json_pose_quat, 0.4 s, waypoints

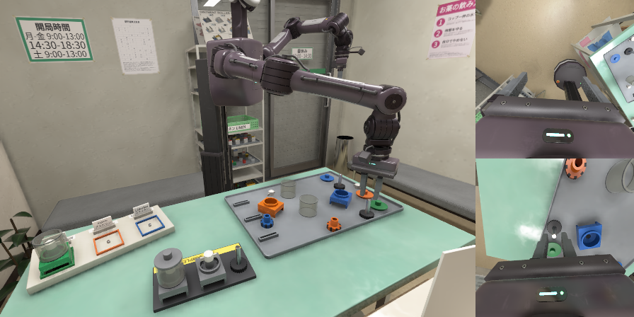R 592 -339 87, 0 0 -100, -93 37 0, 26. L 482 284 378, 0 0 -100, 0 -100 0, 110. Base. Camera 466 -1060 452, -37 86 -35, 93 38 -5
{"right": {"position": [0.592, -0.339, 0.087], "rotation": [0.001, -0.563, 0.826, 0.000], "gripper": 0.026}, "left": {"position": [0.482, 0.284, 0.378], "rotation": [0.001, -1.000, 0.000, 0.000], "gripper": 0.110}, "base": [0.000, 0.000, 0.000]}

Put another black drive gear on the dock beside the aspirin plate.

{"right": {"position": [0.592, -0.340, 0.053]}, "left": {"position": [0.483, 0.285, 0.377]}}
